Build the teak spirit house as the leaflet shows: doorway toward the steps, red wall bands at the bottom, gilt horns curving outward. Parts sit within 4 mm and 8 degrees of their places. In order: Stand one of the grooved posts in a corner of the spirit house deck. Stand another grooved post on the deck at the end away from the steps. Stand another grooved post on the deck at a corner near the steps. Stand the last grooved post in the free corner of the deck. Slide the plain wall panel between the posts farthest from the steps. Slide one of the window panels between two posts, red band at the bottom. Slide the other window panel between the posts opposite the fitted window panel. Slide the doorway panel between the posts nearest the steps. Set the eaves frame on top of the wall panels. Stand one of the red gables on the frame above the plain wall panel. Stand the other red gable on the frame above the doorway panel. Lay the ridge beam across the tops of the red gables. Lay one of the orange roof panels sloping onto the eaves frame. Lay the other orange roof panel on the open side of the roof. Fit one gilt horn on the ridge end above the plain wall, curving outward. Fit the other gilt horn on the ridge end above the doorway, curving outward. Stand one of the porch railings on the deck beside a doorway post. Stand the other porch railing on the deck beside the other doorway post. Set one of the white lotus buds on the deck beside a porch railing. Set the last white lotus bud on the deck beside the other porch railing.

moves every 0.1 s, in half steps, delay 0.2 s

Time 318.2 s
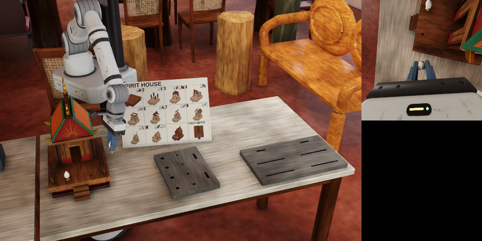C531 R421734584480597489451500587018e402618656

R446534475500538500500
R449550477500538500500
R455560479500536500500
R466556484500530500500
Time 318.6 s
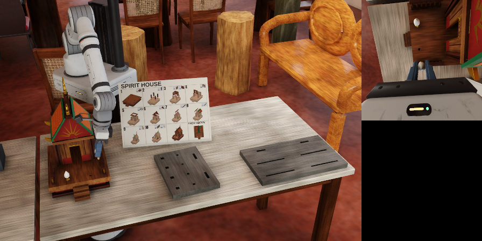C531 R408739578477597495478500597018e398625649

R478542489500522500500
R488522495
R495508498
R500500500498500501500
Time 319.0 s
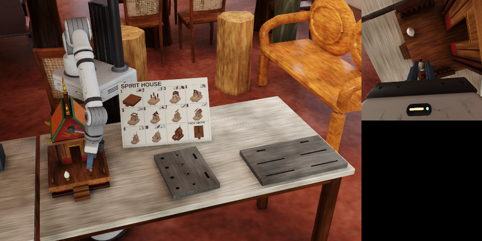C531 R402750575476597500498500600018e396633644

hold
hold
hold
hold
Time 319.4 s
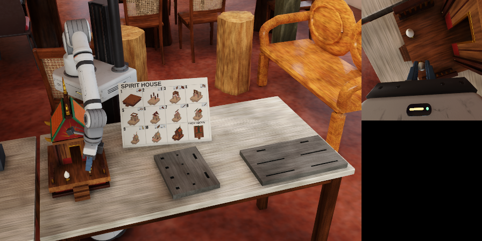C531 R402750575476597499498500600018e396633644

R500510500
R501520497502500499500
R501524497
R501520497
R501520502
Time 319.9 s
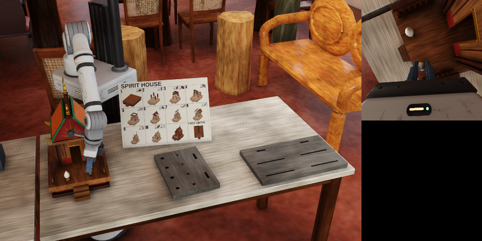C531 R402754575476597500498499600018e396636643

R501522502
R500516500
hold
hold
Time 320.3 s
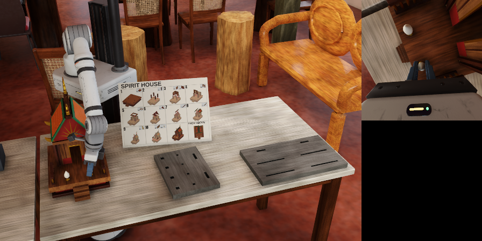C531 R402757575476597500498500600018e396638642

R500504500500500500514
hold
hold
hold
hold
